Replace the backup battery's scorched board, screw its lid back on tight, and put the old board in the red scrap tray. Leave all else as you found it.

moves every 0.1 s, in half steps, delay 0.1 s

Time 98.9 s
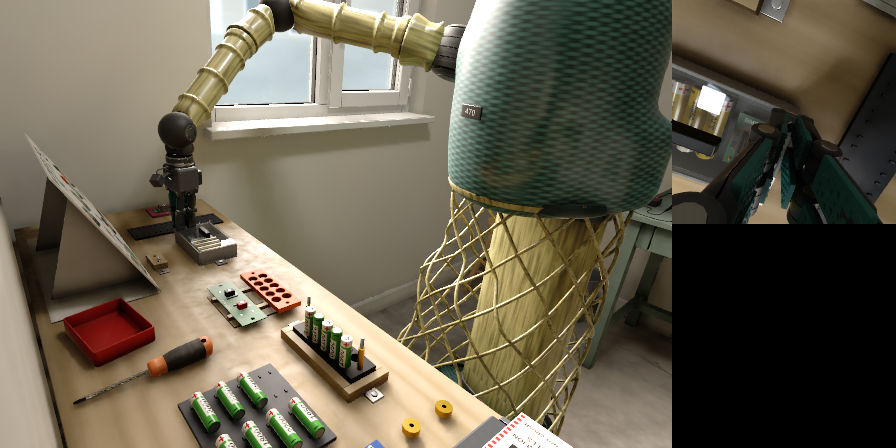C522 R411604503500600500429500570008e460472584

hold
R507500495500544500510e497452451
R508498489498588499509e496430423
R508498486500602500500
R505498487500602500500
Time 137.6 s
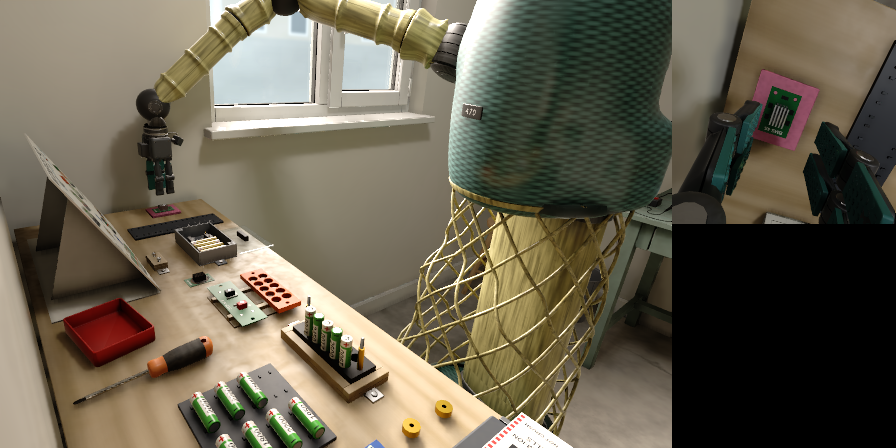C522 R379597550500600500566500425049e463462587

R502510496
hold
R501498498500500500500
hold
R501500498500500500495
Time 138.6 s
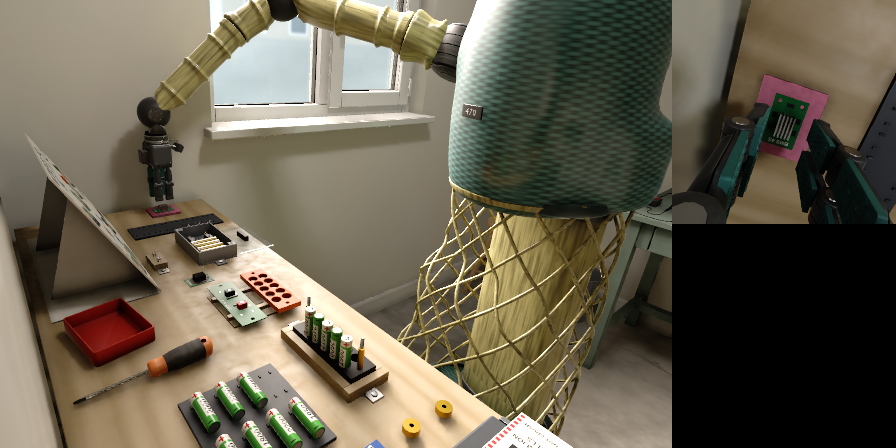C522 R378603551500600500564500423035e462466586

R500528500500504500500e495522497
R503522499e496516495
R501510498e497508496
R501502498e500502500
Re501502503
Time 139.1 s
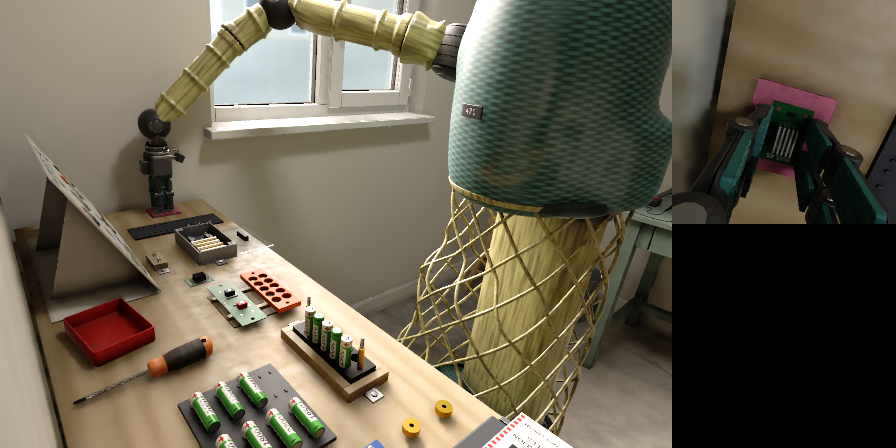C522 R378610551500600500562500421032e460470584

hold
R500498500500500500468
hold
hold
hold
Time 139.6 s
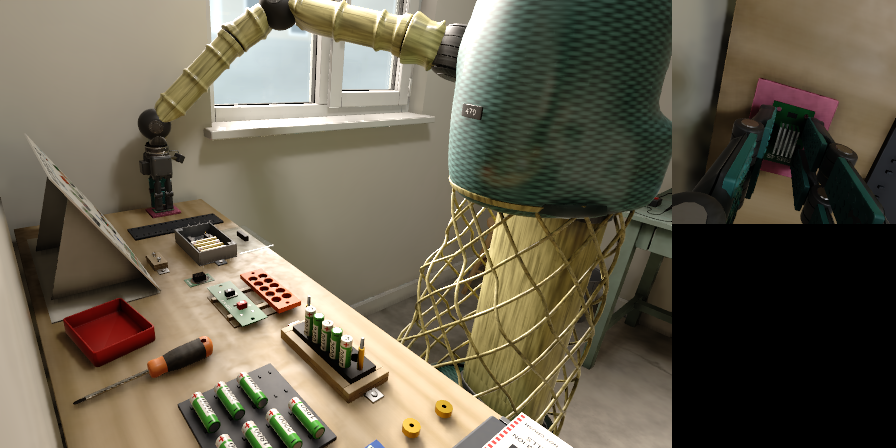C522 R378610551500600500562500421016e460471585

hold
R501492498
R501482498
R503472499
R503466499
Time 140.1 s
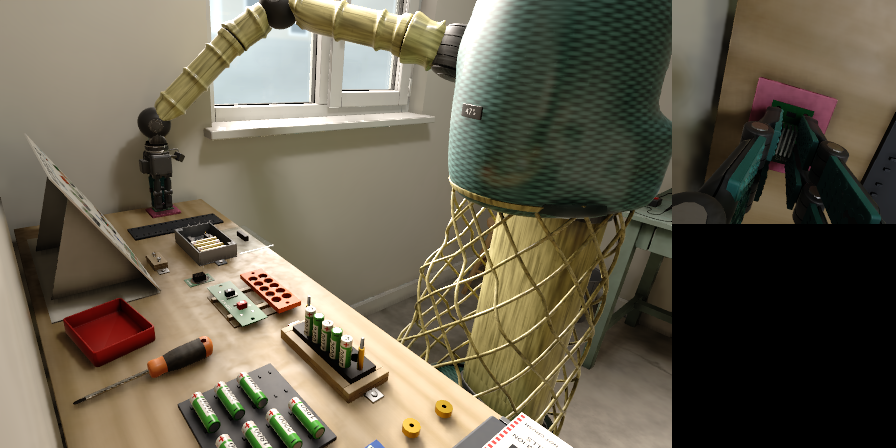C522 R378609551500600500562500421015e461470585

R501472498
R501482498
R500490500
hold
hold
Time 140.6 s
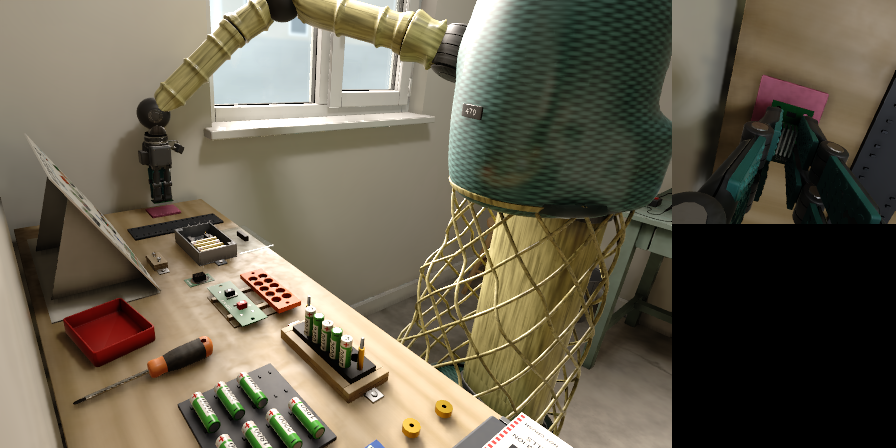C522 R378603551500600500562500421015e462465586

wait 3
R502500496
hold
hold
R500496500
R503484499
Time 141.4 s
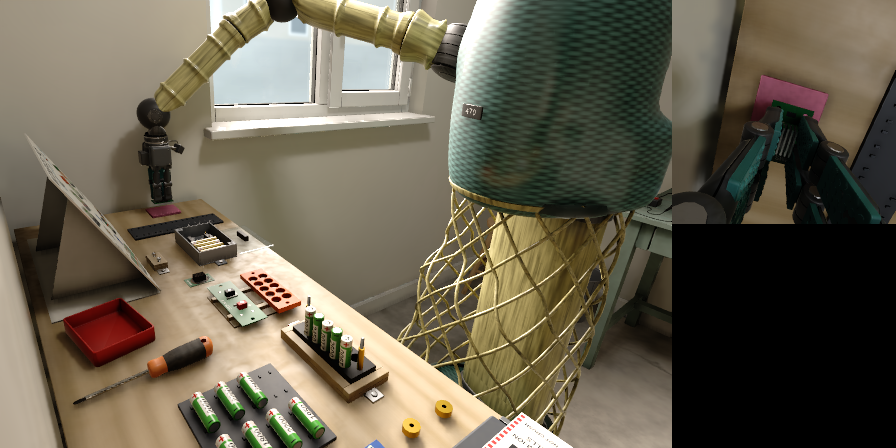C522 R378603551500600500562500421015e462466586

R505474496
R516464483
R530460464
R548470439e508454484
R564484423500498500500e506456472
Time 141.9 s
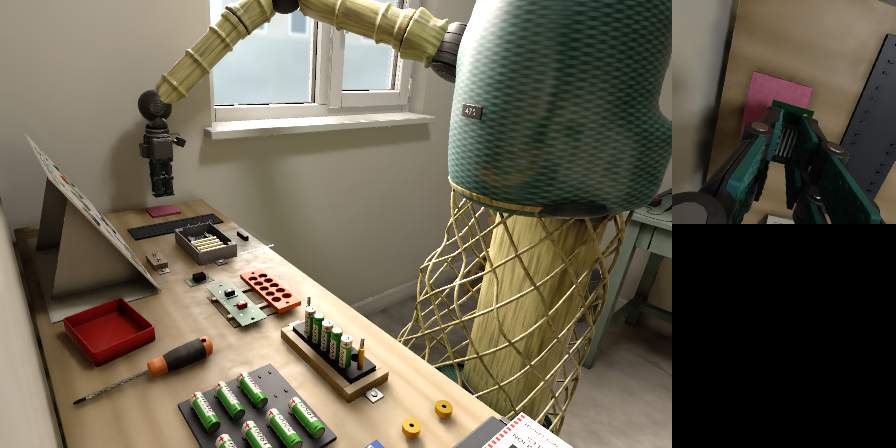C522 R382596547500600500562500421015e464458586

R573494414e504456459
R576498409e502458449
R576498409e501460442
R576498409e502464437
R576498409e502468436
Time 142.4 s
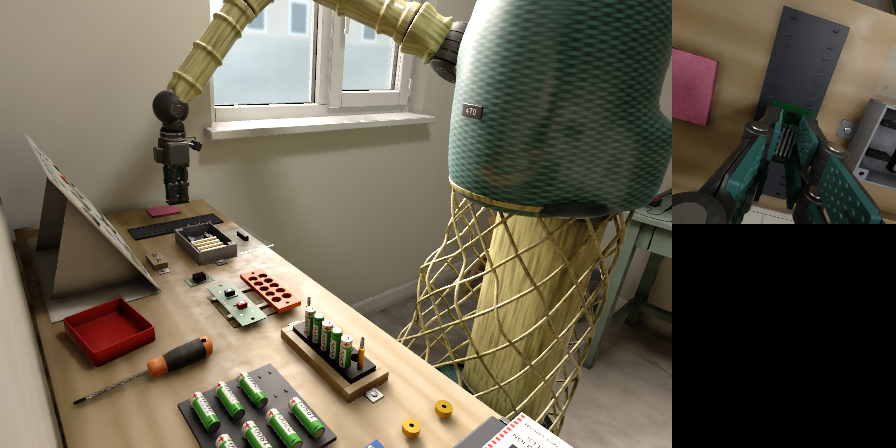C522 R401594525500600500562500422015e465446573

R574502412e503472431
R562508426500498500500e502482437
R547514446e499494452
R528518469e497504471
R511516488498500499500e496508486
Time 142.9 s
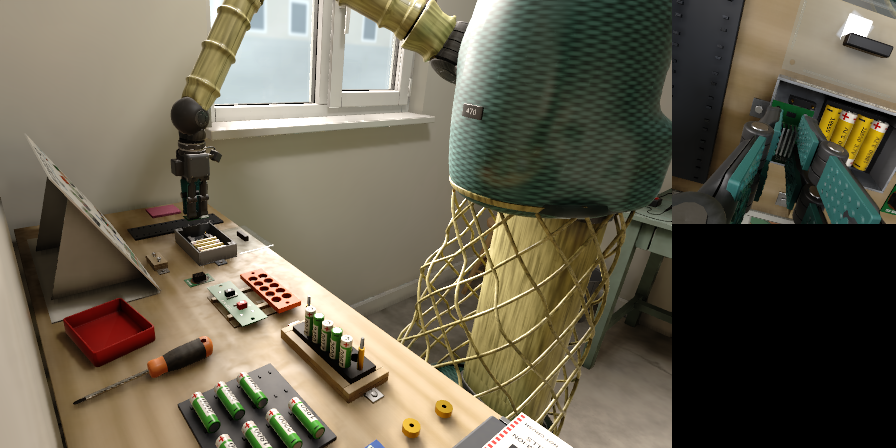C522 R419596504499600501563501422015e466439555

R504510497e496508498
Re498502499
hold
hold
R501508498
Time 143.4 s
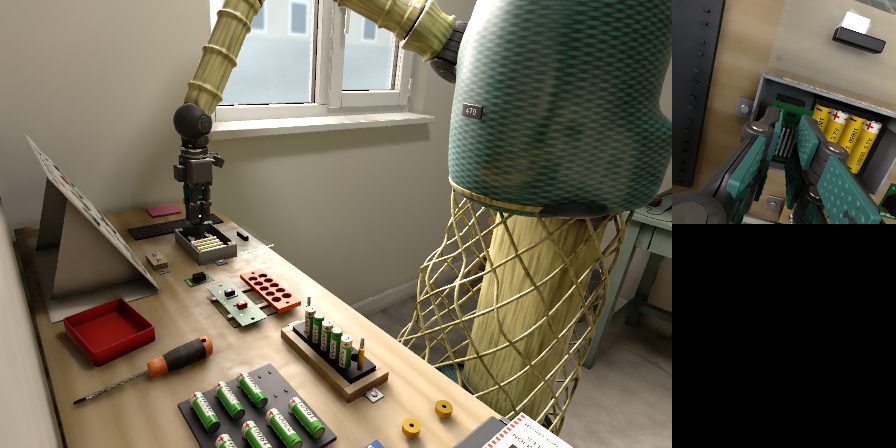C522 R421598502500600500563500422015e465441553

R498518499
R498528499
R499532497
R499526497
R500516500
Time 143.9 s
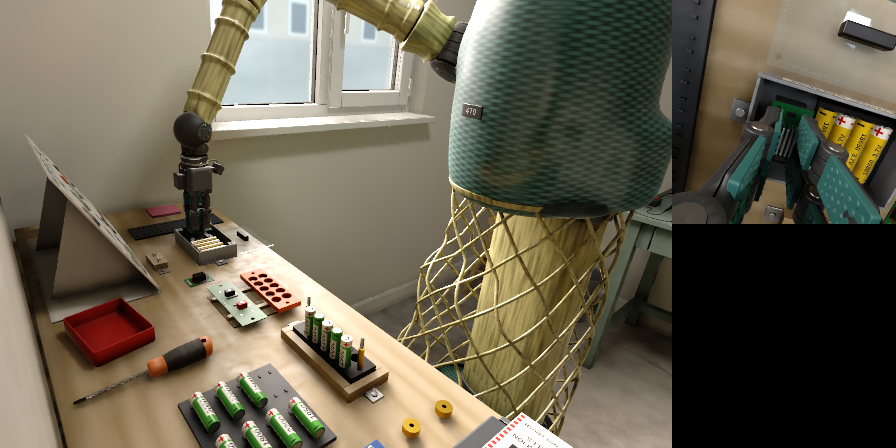C522 R420604502500600500563500422015e463445551

hold
hold
hold
R501500498
R501502498
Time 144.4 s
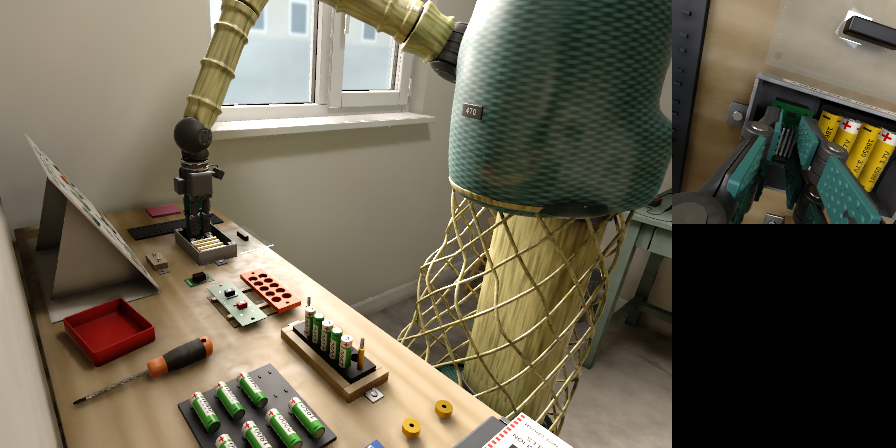C522 R420606502500600500563500422015e463446550

R501506498
R503508499
R502510501
R500512500
R501512498
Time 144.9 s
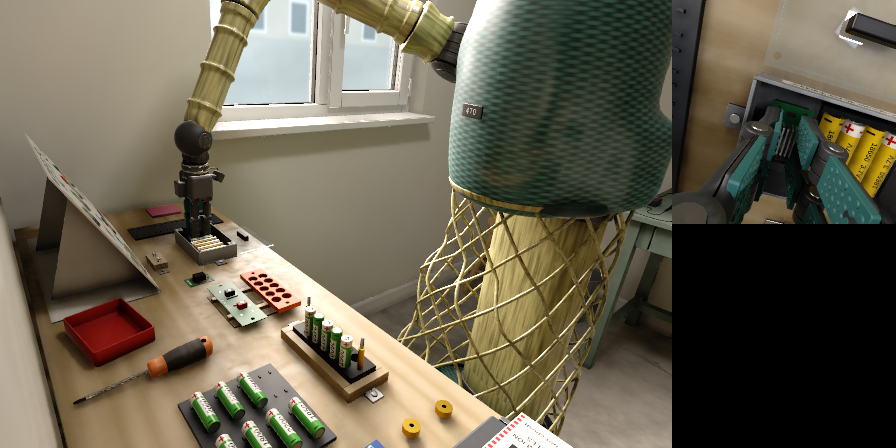C522 R420608502500600500563500422015e462447549

R501516498
R501522498
R500526500
R500532500
R500536500
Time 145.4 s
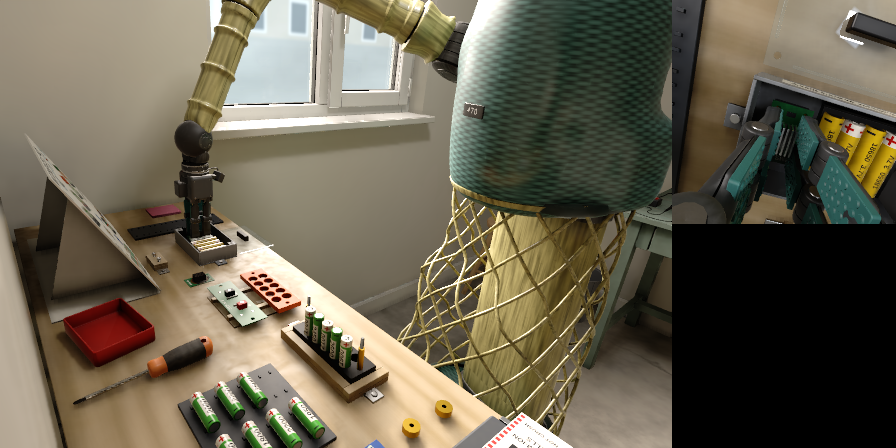C522 R420608502499600500563501422015e462448549

R498502499
R499502497
hold
R499502497
hold
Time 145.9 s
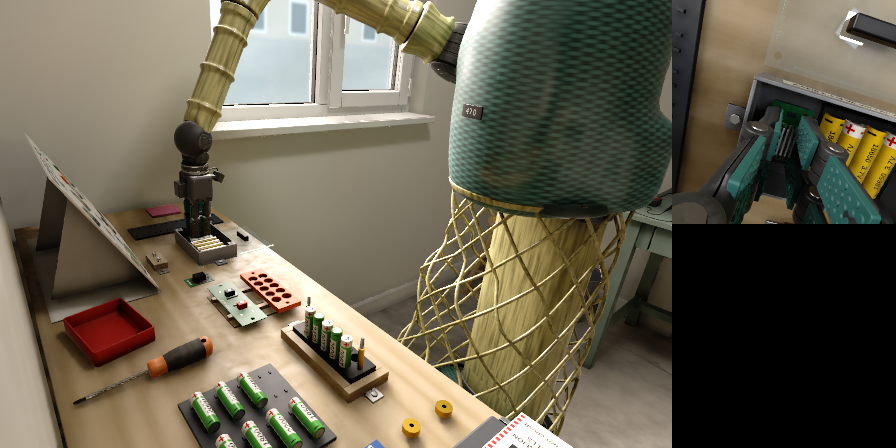C522 R420608502500600500563501422015e462447549

hold
R502500496
R501496498
hold
hold
hold
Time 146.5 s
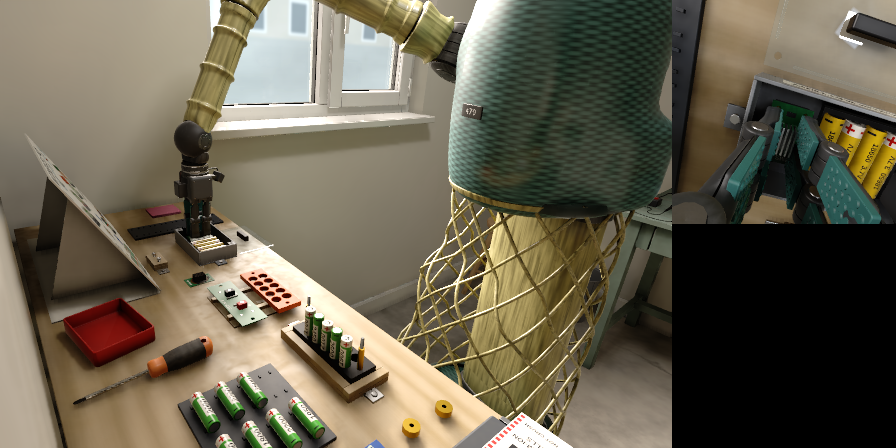C522 R420608502500600500563500422015e462447549

hold
R501498498
R501498498500500500511
hold
hold
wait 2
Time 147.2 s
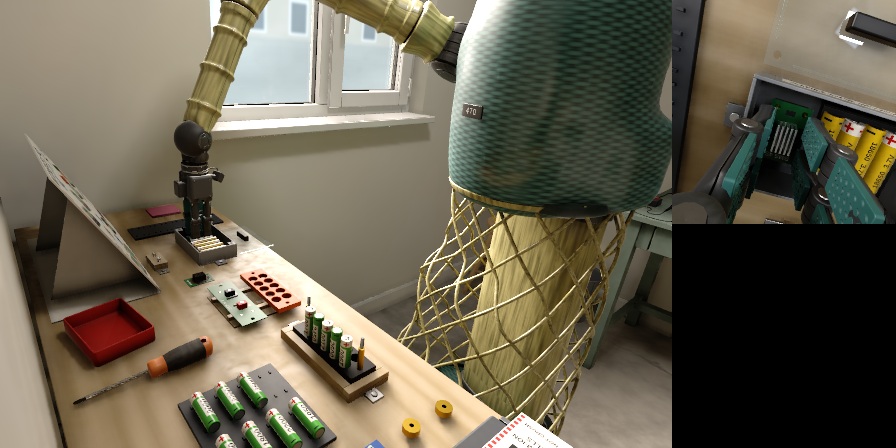C522 R420608502500600500563500422026e462447549

R501492498
R501482498
R503462499500498500500
R506446501500494500503
R514444503500480500500
R524456506500460500503e514472546
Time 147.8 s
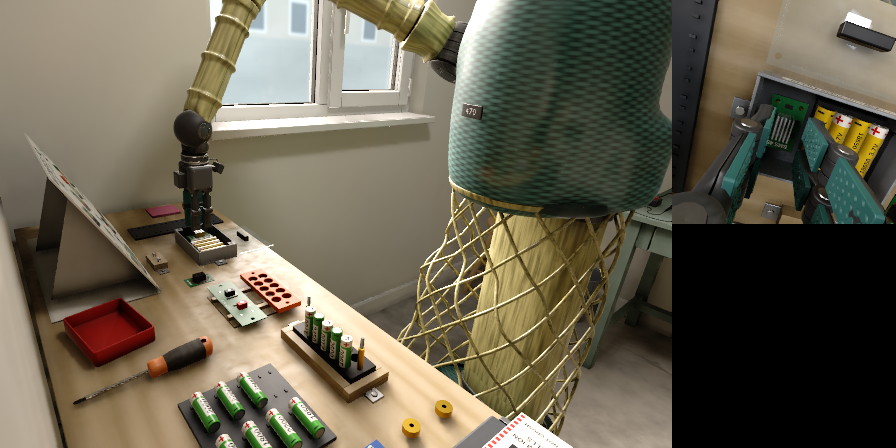C522 R421600502500600500564500424029e465441551

R536476510500438500500e509486552
R545490513501424498504e506496548
R551498511503416499500e504502548
R551500511502414501504
R552500512500414500500
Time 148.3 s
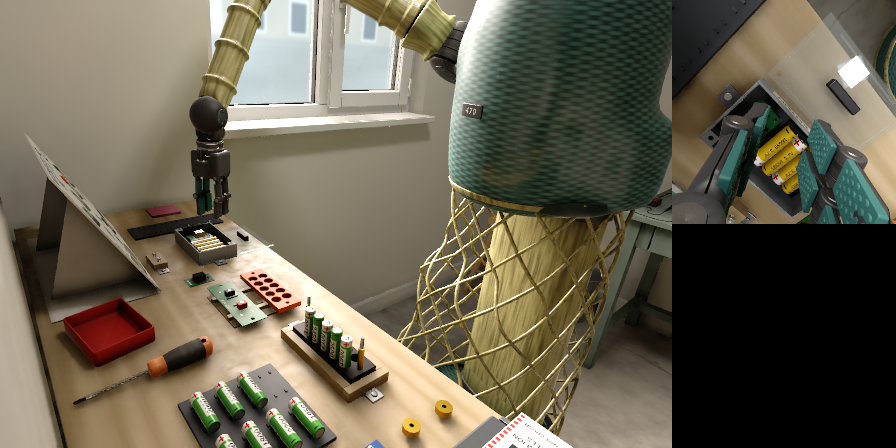C522 R431594505500600500596500474037e467437564

R552500512501416498504e504506543
R548502512501420498500e504508539
R544508512500426500500e502510530
R535520507500444500500e495516513
R523532503500464500500e490520497
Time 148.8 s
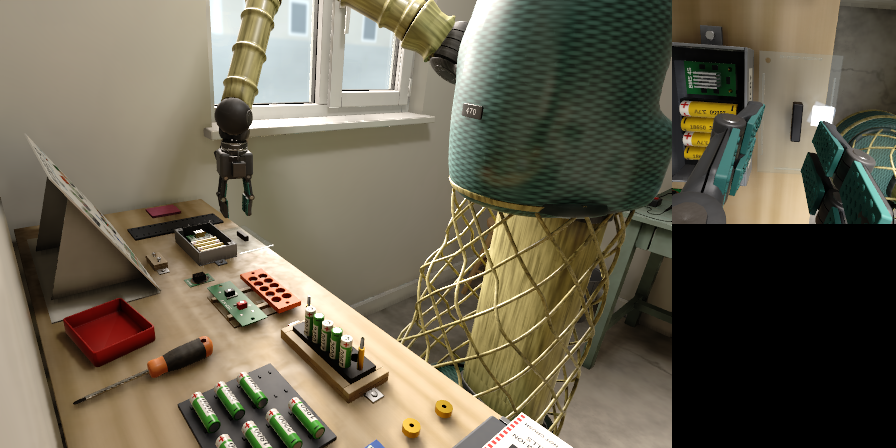C522 R444595508500600500587500550045e468438574

R511532501500484500500e490520490
R503522499500496500500e491516491
R500510500
hold
hold
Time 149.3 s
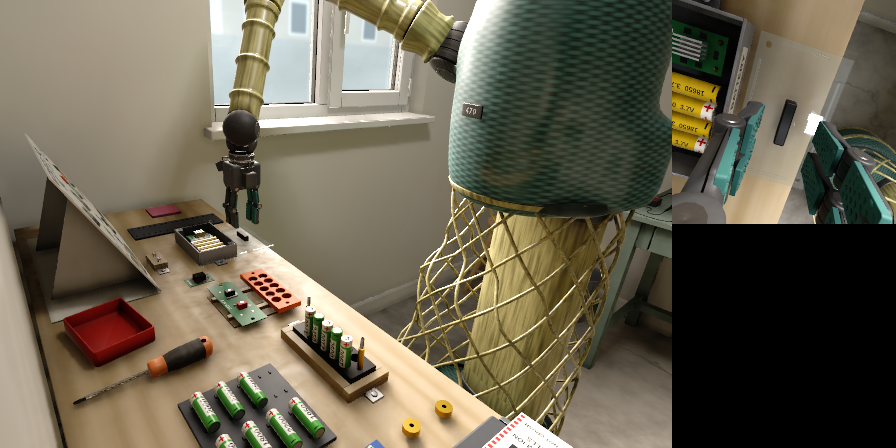C522 R448601509500600500577500563045e466443572

R501500498
R501502498500500500496
R500506500
R500510500500500500488
R500520500
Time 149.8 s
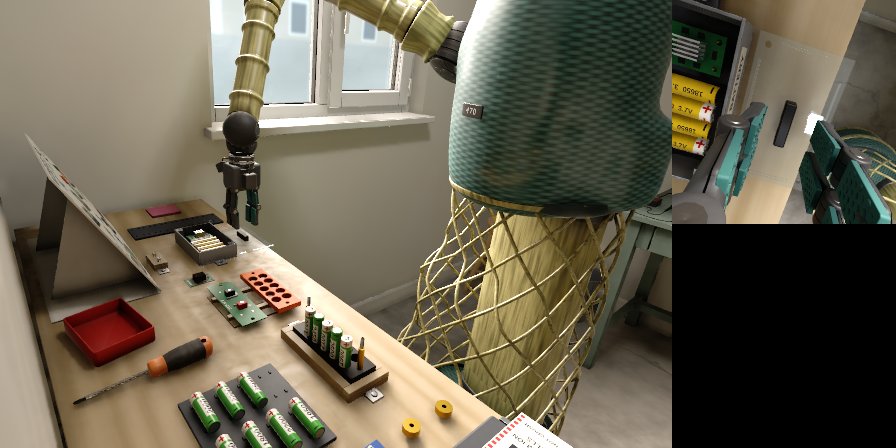C522 R447602509500600500577500563038e466443572

R501530498
R503534499
R502530501500500500497
R500522500
R500514500e495512497
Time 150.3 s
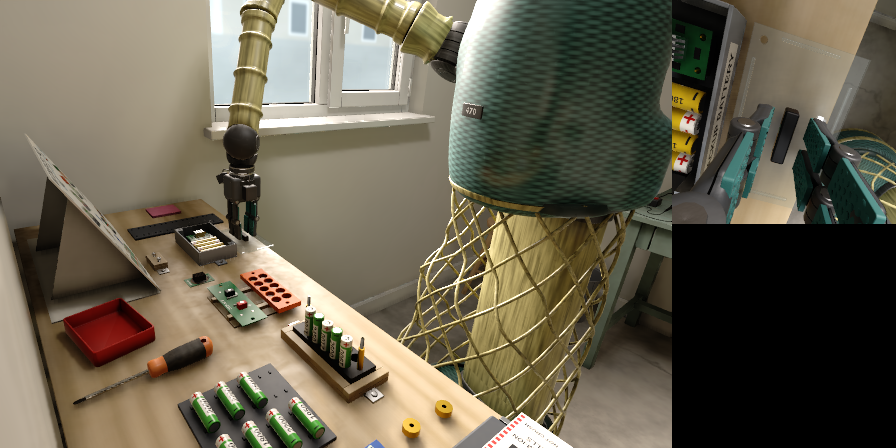C522 R448610509500600500577500563030e463448568

Re498506499
hold
hold
R501498498500500500470
hold
R500500500
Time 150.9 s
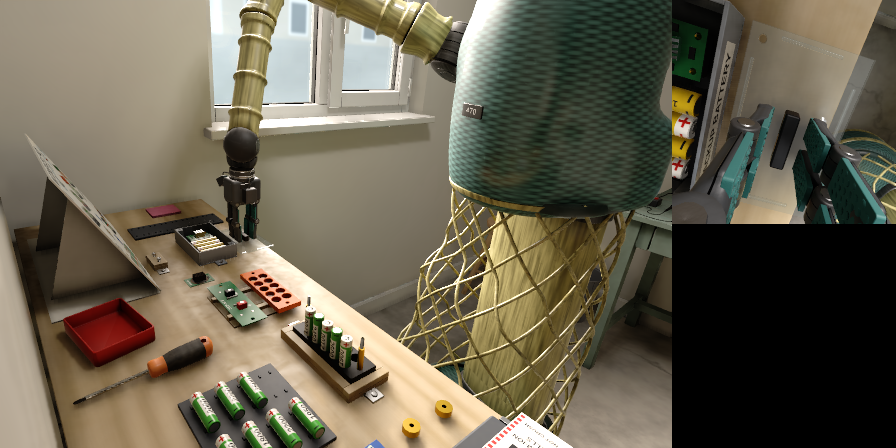C522 R447611509500600500577500563029e463449567

hold
hold
R502496501
R500490500
R501478498
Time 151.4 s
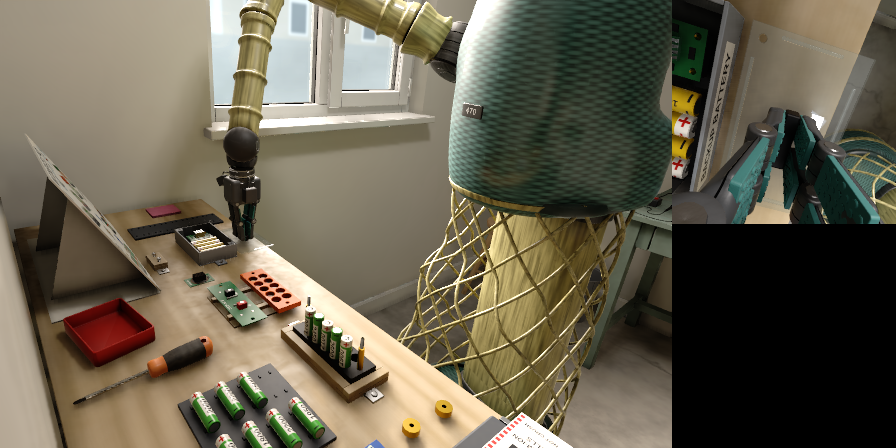C522 R448611509500600500577500563011e463449567

R501468498e509482516
R501468498e509484516
R500476500e508488511
R500486500e505492507
Re501498503
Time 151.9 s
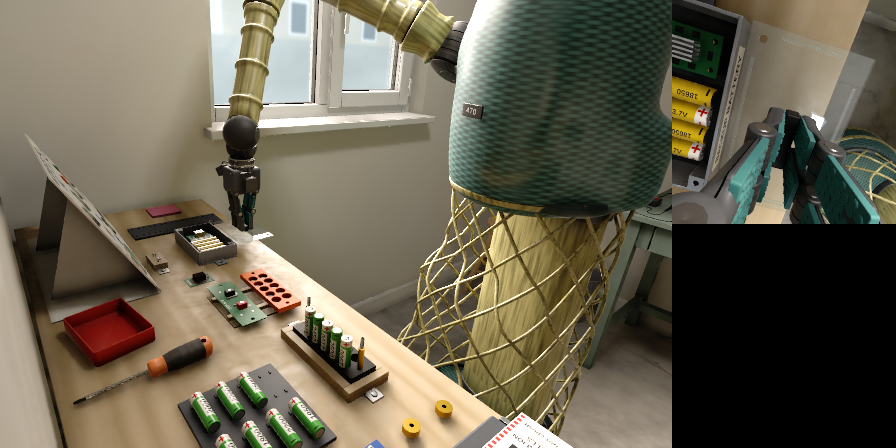C522 R447604509500600500577500563011e465444571

hold
hold
R501488498
R497474496
R483466484e508490511
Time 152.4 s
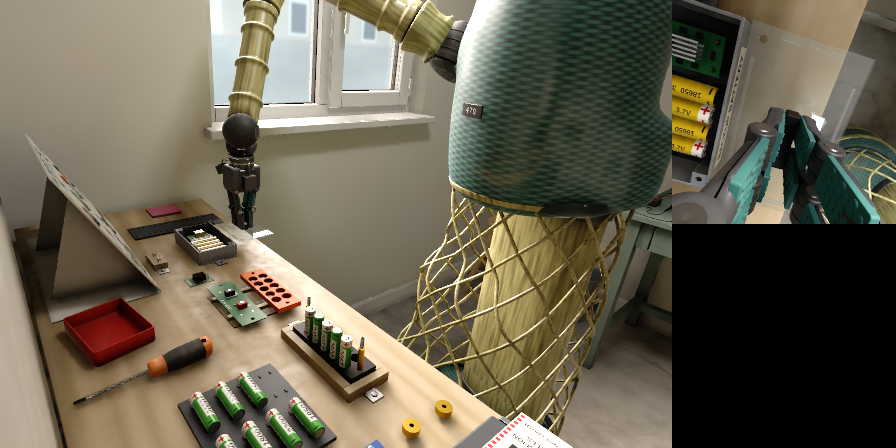C522 R447602509500600500577500563011e465443571

R467466473e503498506
R447478458e493512487
R434492449502502501500e484526475
R435500447
R443502454
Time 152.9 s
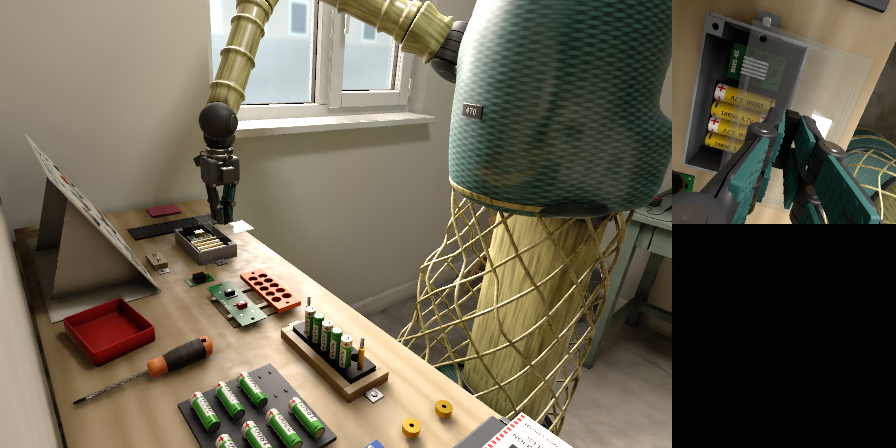C522 R435597499500600501578499563011e465445570

R461504468
R480504483
R492502494
hold
hold
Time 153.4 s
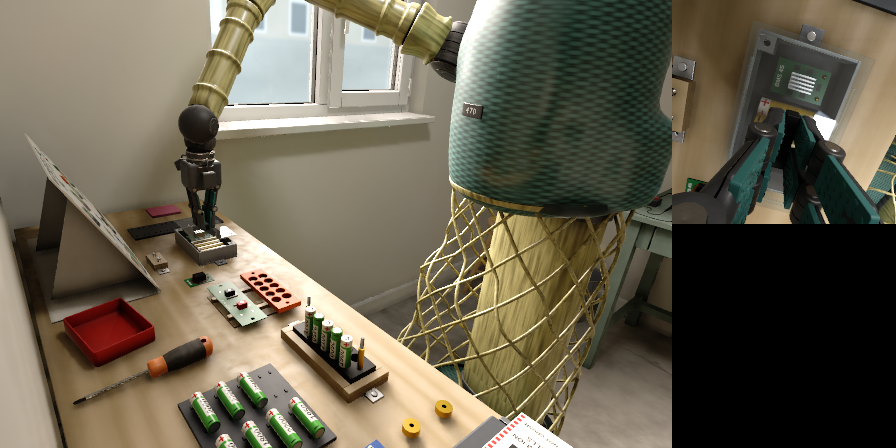C522 R427598493500600500578500563011e462450564

hold
R500508500499500502500
R500516500498500504500
R500518500497500505500
R501514498
R501510498501500503500
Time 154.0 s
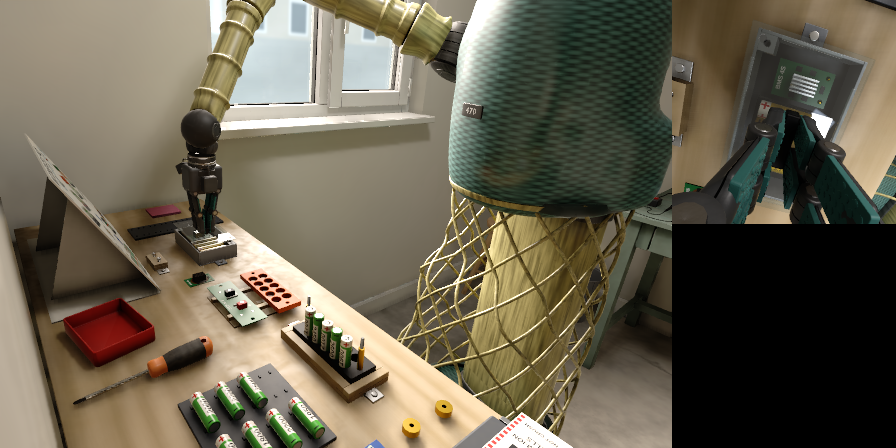C522 R427601493498600499578503563011e462450563

R501506498501500503500
R503504499
R507502499
R509502500
R507502499501500498500
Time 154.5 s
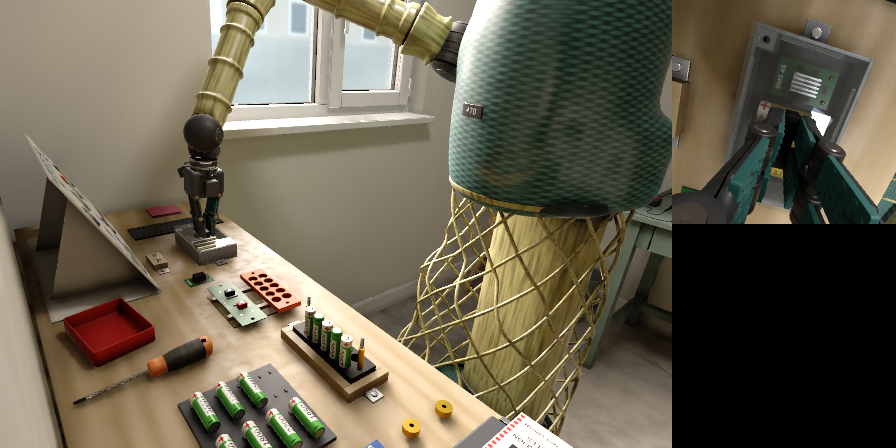C522 R427603492496600499578504562011e461451561

R504504497502500496500
R504504497501500494500
R501506498
R498504499
R498502499500500500500
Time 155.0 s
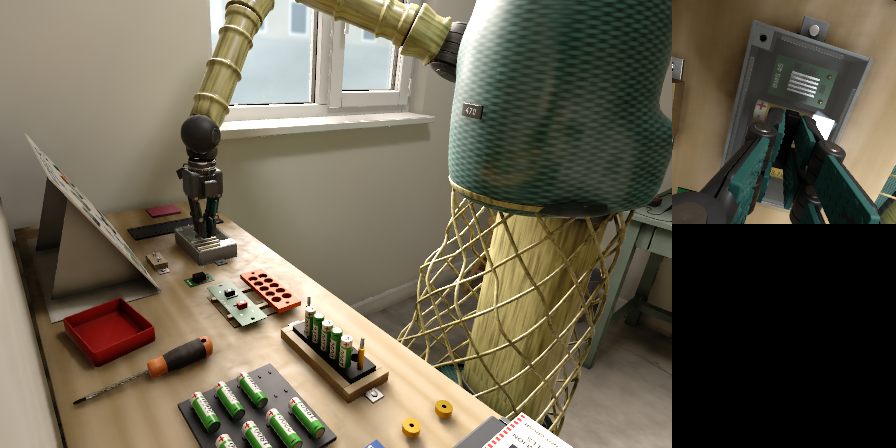C522 R428603493500600499578500562011e461453562

hold
hold
hold
R501498498499500502500
R503494499499500506500e504490497
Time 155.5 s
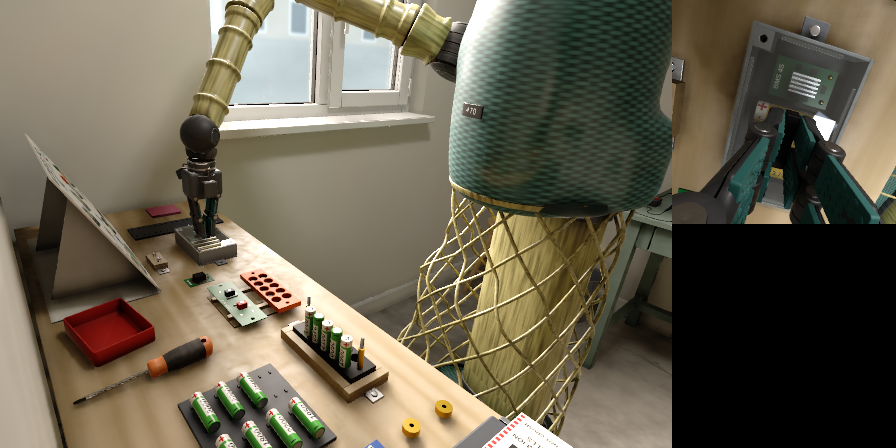C522 R427603493500600499578500562011e461453562

R504494500
R505498498
R504500497
R504502497500500496500
hold
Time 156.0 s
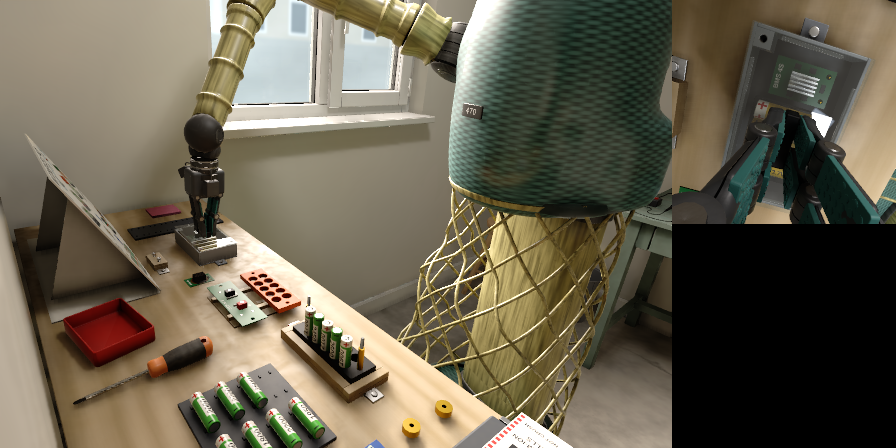C522 R428603493497600499578503562011e461451562

R504504497500500496500
R501504498
R501504498501500498500
hold
R501504498
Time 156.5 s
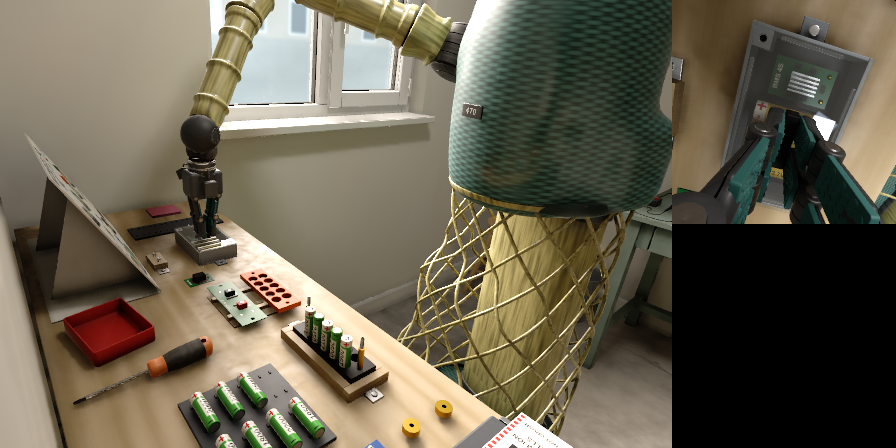C522 R428603493500600500578500563011e461453563

hold
hold
R501504498500500500519
hold
hold
hold
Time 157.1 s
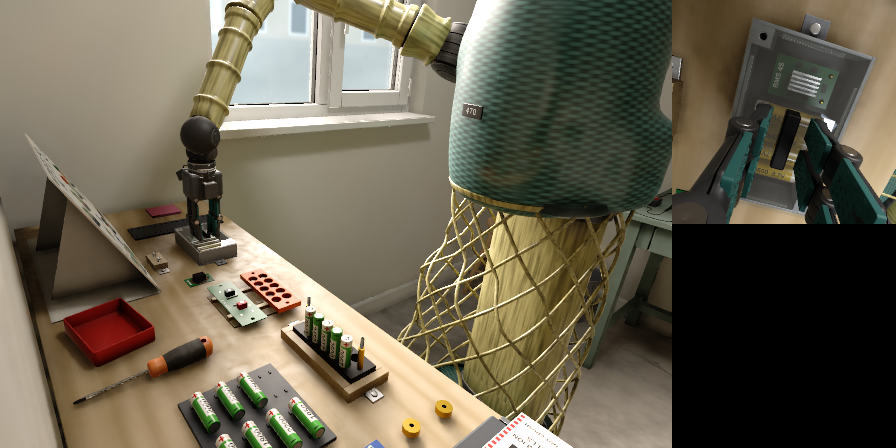C522 R428604492500600500578500563030e460454562

R500494500
R500486500
R496476498500494500500
R494468494500480500500
R485468485500456500500
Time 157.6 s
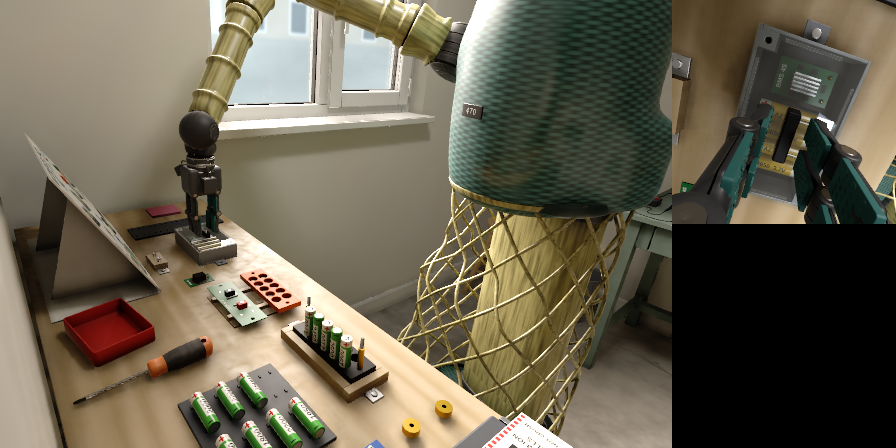C522 R427600492500600499575500566030e461452564

R470478475502428501500e493526517
R462490469502412501500e486554522
R462498469503406499500e485556515
R463500471500406500497e487552507
R465498468499406502500e489548503
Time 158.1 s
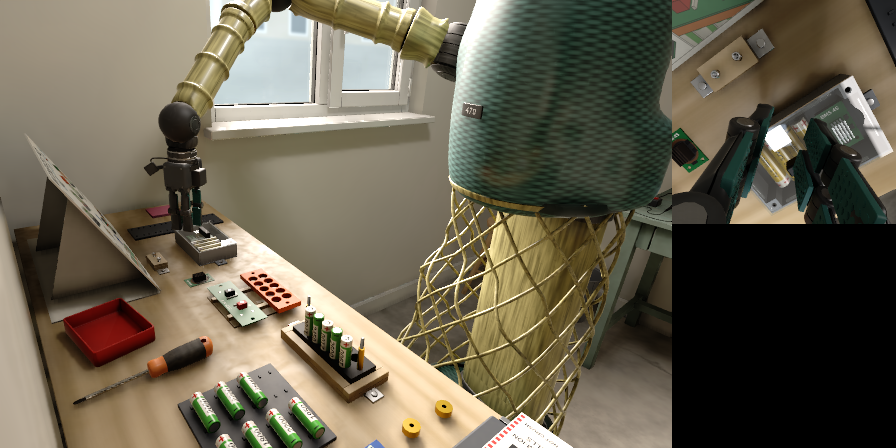C522 R418596485501600500511500599030e459460568

R467500469501408503500e489548499
R468506471502414501500e490548497
R470516475500422500500e490548490
R478522482500446500500e493534487
R490522490499472502500
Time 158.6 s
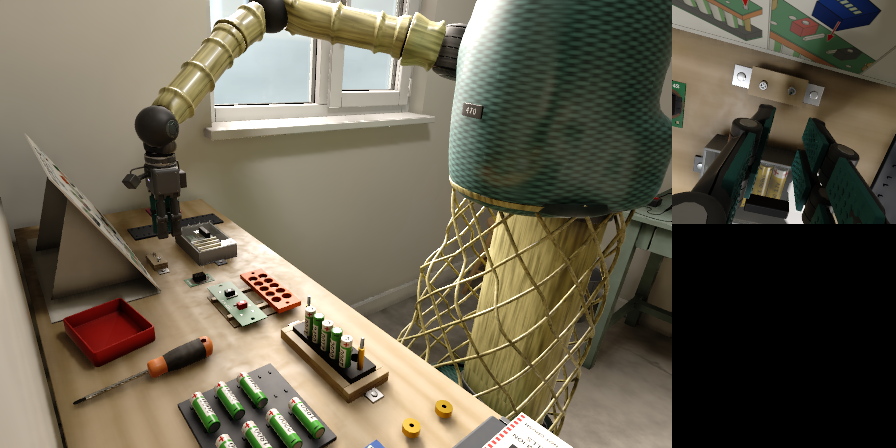C522 R409598477501600500437500577027e456474567

R497514496499490502500
hold
hold
hold
R497506496500500500497
R493514492500500500493
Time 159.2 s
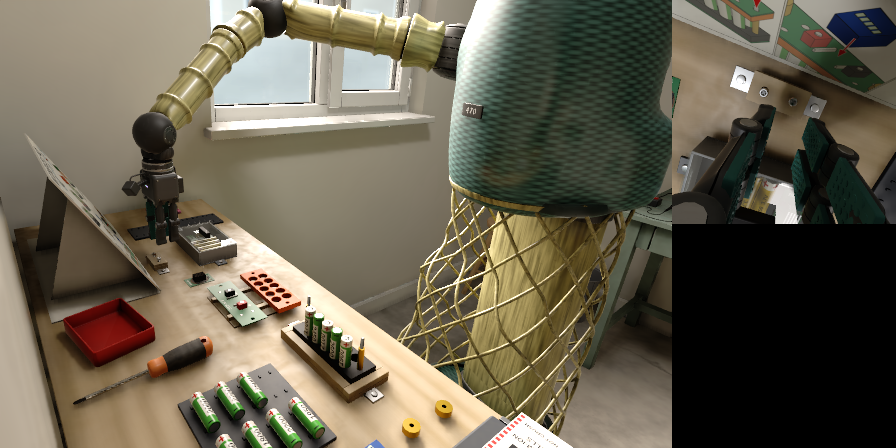C522 R409601476500600500431500572027e456477565

R490522490
R487528491
R492530494
R497524496
R501514498
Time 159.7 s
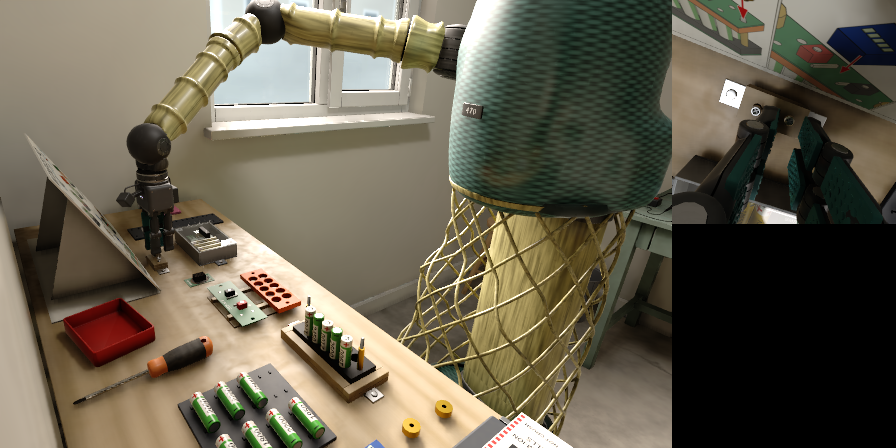C522 R406607474501600500431500572020e455481561

R502508501500498500497
hold
hold
R501498498
hold
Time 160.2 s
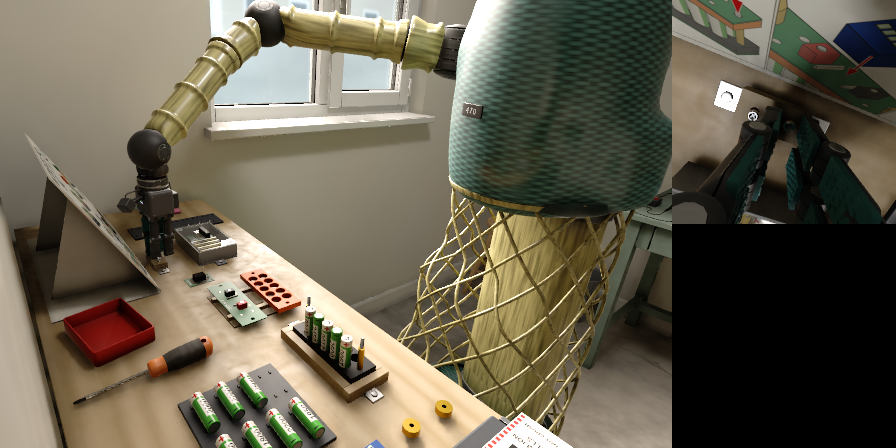C522 R406610474501600500430501572017e454483560

hold
hold
R500500500500500500483
hold
hold
hold
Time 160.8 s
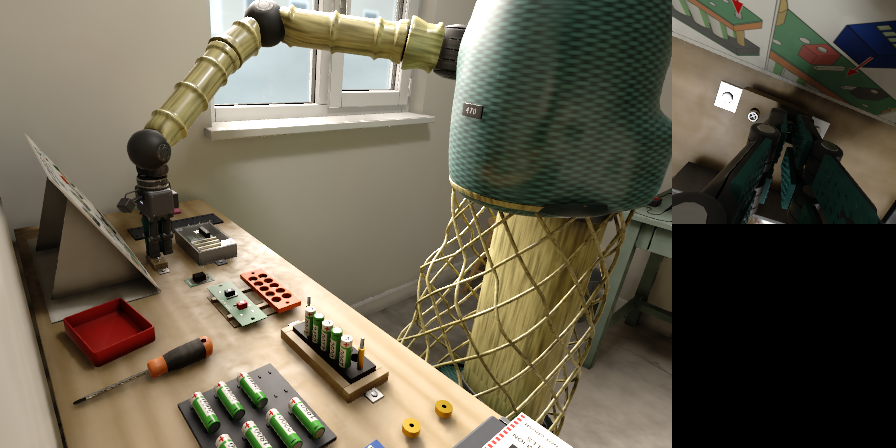C522 R406610474501600500430501572008e454483560

R500496500
R500492500
R502480501e502492510
R502462501e502484513
R505452512e506470523
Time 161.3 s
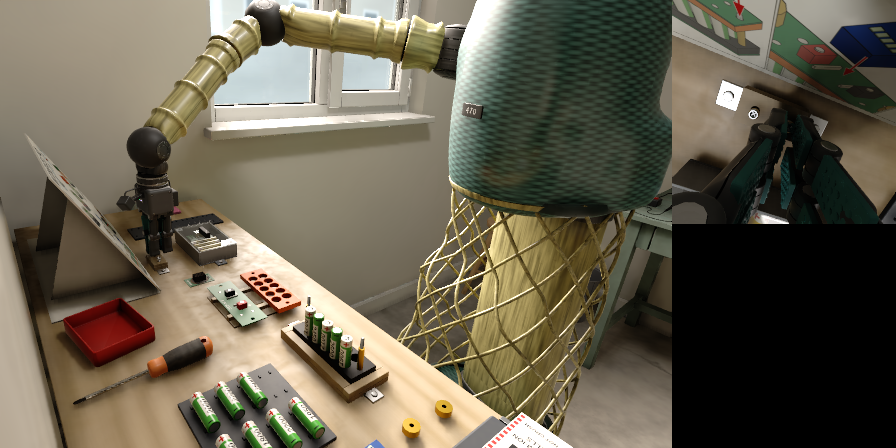C522 R406608475501600500430501572008e454482561

R510452532e510464541
R515460558e514470564
R522478582500498500500e517480579
R525490595e522480586
R525492593e525486586
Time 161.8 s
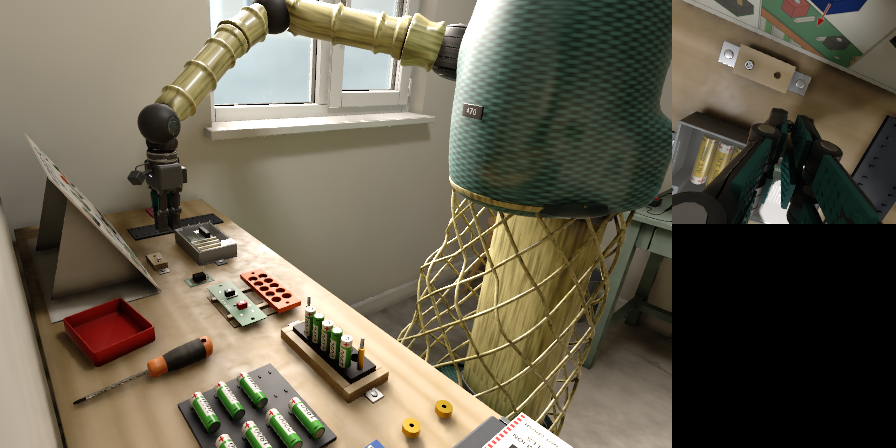C522 R409597487500600500430500571008e458474576

R520494577503498499500e522494570
R516496551e516496547
R508498527e508496523
R502498510e504496509
Re500500500
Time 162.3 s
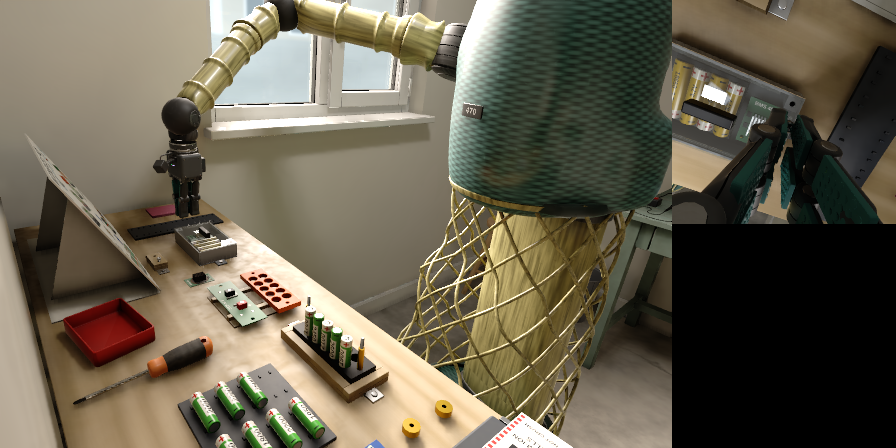C522 R413596504500600500429500570008e462471592

hold
hold
hold
R497504494
R494510490
R490518488
